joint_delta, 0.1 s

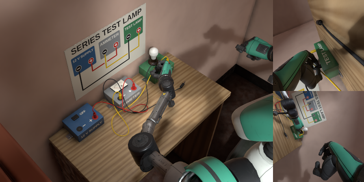R joints 51 96 -37 129 56 -29 11, 534 -298 219, 64 -15 -75, 64 64 42, 11, tips 17 28 106, 18 66 107, 6 44 74, -10 40 66, -22 39 60. L joints 75 17 -79 68 -4 -31 -1, 756 11 64, 90 31 -32, -33 94 -2, 0, tips 16 -37 105, 18 -57 109, 6 -45 63, -10 -43 56, -22 -41 51. Torso joints 218. Base. Camera -192 542 1153, 59 -28 -76, -43 -90 -1

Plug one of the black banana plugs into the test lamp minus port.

R500501500501499501502499t500500500i500500500m500500500r500500500l500500500 L501505498510504493495504t501507502i499493499m500502508r500502506l501502505 B500500500
